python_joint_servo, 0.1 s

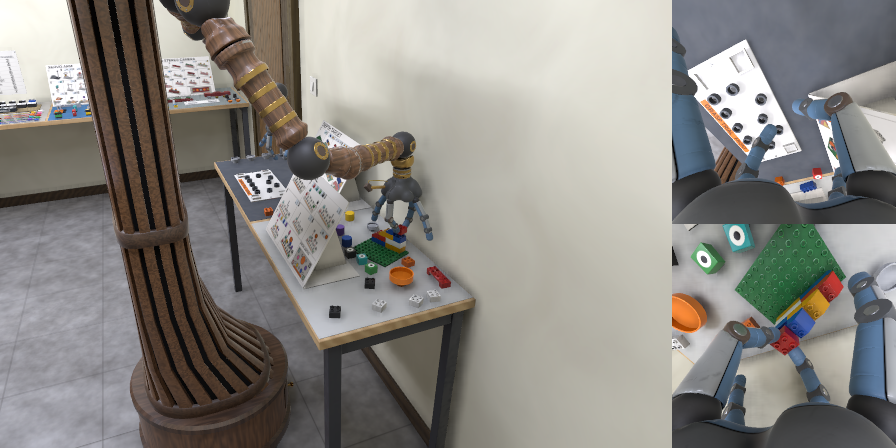R joints 51 35 -83 81 32 -87 6, 656 -256 101, 2 -5 -100, 92 39 0, 24, tips 0 -21 178, 116 0 177, 0 23 178, -116 0 177. L joints 81 75 -131 94 68 -52 -131, 484 552 118, 0 0 -100, 92 38 0, 40, tips 0 30 179, 146 0 157, 0 -30 178, -146 0 157. Torso joints 613. Base. Camera -114 -1546 864, 34 82 -45, 92 -38 0
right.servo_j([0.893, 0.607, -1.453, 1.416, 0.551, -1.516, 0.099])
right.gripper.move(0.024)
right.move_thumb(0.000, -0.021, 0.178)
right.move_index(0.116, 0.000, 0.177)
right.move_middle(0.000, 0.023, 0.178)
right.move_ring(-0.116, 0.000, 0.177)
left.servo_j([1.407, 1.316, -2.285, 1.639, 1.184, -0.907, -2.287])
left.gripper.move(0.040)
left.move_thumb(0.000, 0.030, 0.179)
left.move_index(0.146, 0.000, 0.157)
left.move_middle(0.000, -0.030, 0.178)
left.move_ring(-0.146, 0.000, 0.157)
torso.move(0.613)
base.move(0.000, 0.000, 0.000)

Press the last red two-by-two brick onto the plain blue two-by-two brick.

right.servo_j([0.891, 0.606, -1.454, 1.413, 0.546, -1.509, 0.099])
right.gripper.move(0.010)
right.move_thumb(0.000, 0.008, 0.159)
right.move_middle(0.001, -0.020, 0.145)
right.move_ring(-0.115, 0.000, 0.177)
left.servo_j([1.407, 1.316, -2.286, 1.640, 1.184, -0.908, -2.286])
left.gripper.move(0.041)
left.move_thumb(0.000, 0.030, 0.178)
left.move_index(0.145, 0.000, 0.158)
left.move_ring(-0.146, 0.000, 0.158)
